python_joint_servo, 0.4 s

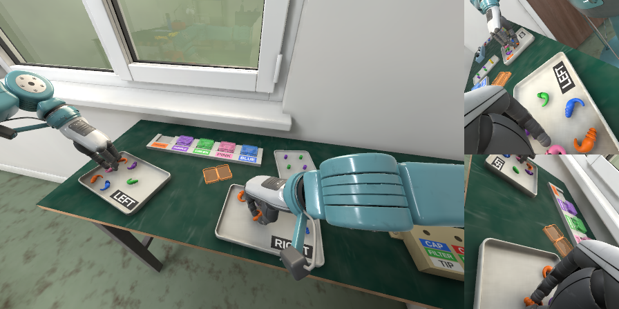R joints 113 29 -85 132 61 -73 58, 465 4 20, 0 0 -100, 65 76 0, 0, tips 15 37 124, 16 57 125, 6 44 71. L joints 142 79 -120 85 133 -85 -88, 513 429 21, 0 -1 -100, 1 100 -1, 5, tips 15 -32 125, 16 -61 125, 7 -43 70. Torso joints 47. Base. Camera 284 19 357, 72 17 -67, 23 -97 0
right.servo_j([1.973, 0.506, -1.485, 2.311, 1.070, -1.270, 1.010])
right.gripper.move(0.000)
right.move_thumb(0.015, 0.037, 0.124)
right.move_index(0.016, 0.057, 0.125)
right.move_middle(0.006, 0.044, 0.071)
left.servo_j([2.474, 1.371, -2.091, 1.489, 2.317, -1.483, -1.533])
left.gripper.move(0.005)
left.move_thumb(0.015, -0.032, 0.125)
left.move_index(0.016, -0.061, 0.125)
left.move_middle(0.007, -0.043, 0.070)
torso.move(0.047)
base.move(0.000, 0.000, 0.000)

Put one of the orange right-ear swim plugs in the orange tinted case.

right.servo_j([2.018, 0.523, -1.433, 2.304, 1.159, -1.286, 0.979])
right.move_thumb(0.016, 0.042, 0.122)
right.move_index(0.017, 0.053, 0.124)
right.move_middle(0.007, 0.044, 0.067)
left.servo_j([2.520, 1.381, -2.047, 1.527, 2.305, -1.497, -1.411])
left.gripper.move(0.018)
left.move_thumb(0.015, -0.022, 0.125)
left.move_index(0.015, -0.072, 0.125)
left.move_middle(0.007, -0.043, 0.073)
